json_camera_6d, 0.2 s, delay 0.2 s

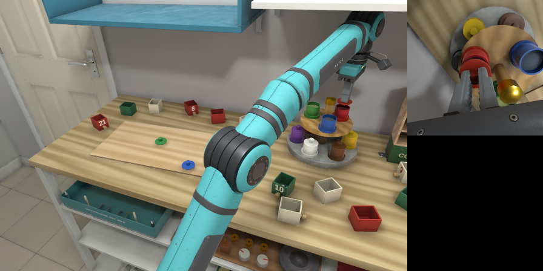R 463 -125 922, 6 82 56, -64 46 -61, 11. Camera 641, -6 -82 -57
{"arm": {"position": [0.463, -0.125, 0.922], "rotation": [0.762, 0.328, -0.558, -0.645, 0.463, -0.608], "gripper": 0.011}}

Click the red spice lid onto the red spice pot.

{"arm": {"position": [0.462, -0.120, 0.926], "rotation": [0.762, 0.327, -0.558, -0.644, 0.463, -0.608], "gripper": 0.000}}
